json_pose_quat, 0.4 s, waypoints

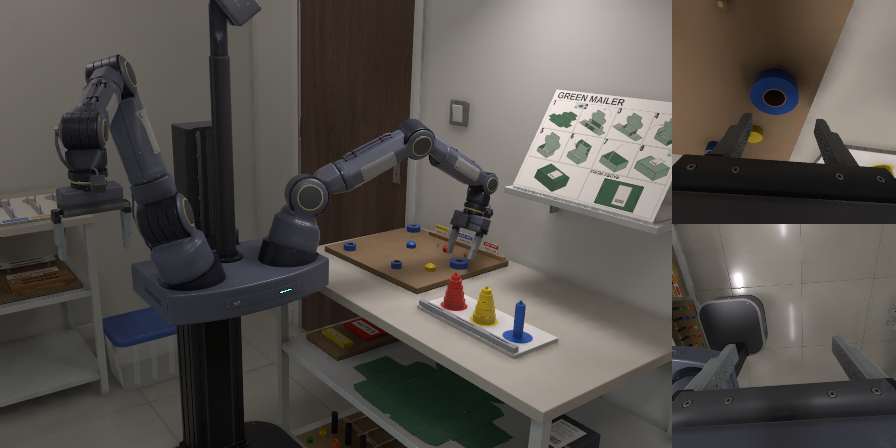R 281 -427 327, 0 0 -100, 0 -100 0, 110. L 198 675 72, 4 -39 -92, 100 8 0, 72. Base. Camera 1526 -768 754, -77 56 -30, 59 81 1
{"right": {"position": [0.281, -0.427, 0.327], "rotation": [0.001, -1.000, 0.000, 0.001], "gripper": 0.110}, "left": {"position": [0.198, 0.675, 0.072], "rotation": [0.146, 0.664, 0.721, -0.132], "gripper": 0.072}, "base": [0.000, 0.000, 0.000]}

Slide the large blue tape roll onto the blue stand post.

{"right": {"position": [0.282, -0.429, 0.326]}, "left": {"position": [0.184, 0.691, 0.068], "rotation": [0.149, 0.661, 0.723, -0.134]}}
